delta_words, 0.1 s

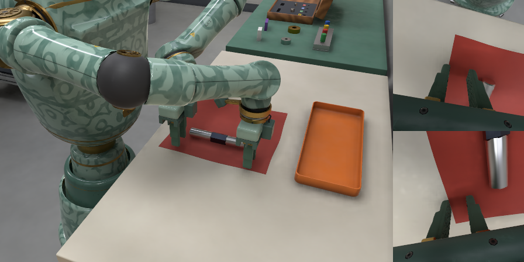R 126 569 674, 0 100 0, 36 0 93, 25. L -45 557 745, 0 100 2, 36 -2 93, 28. Base. Camera 591, 0 59 81, 100 0 0

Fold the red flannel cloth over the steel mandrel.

R away 1 tipaway 0 L left 1 down 9 near 4 tipnear 1 cw 1 B500500500
